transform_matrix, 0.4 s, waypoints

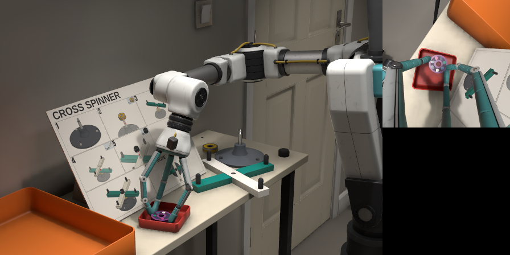R 422 314 825, 4 44 -90, 100 1 6, 28, tips 0 -50 200, 3 3 198, -6 4 198. Base. Camera -398 1278 1476, 56 -76 -33, -81 -59 -1
matrix: -0.038 0.998 0.043 0.422 0.896 0.015 0.444 0.314 0.442 0.055 -0.895 0.825; gripper: 0.028; thumb: 0.000 -0.050 0.200; index: 0.003 0.003 0.198; middle: -0.006 0.004 0.198
base: 0.000 0.000 0.000

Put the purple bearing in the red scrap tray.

matrix: -0.038 0.998 0.043 0.422 0.896 0.015 0.443 0.313 0.442 0.055 -0.896 0.820; gripper: 0.014; thumb: 0.000 -0.038 0.199; index: -0.006 -0.006 0.193; middle: 0.004 -0.003 0.194
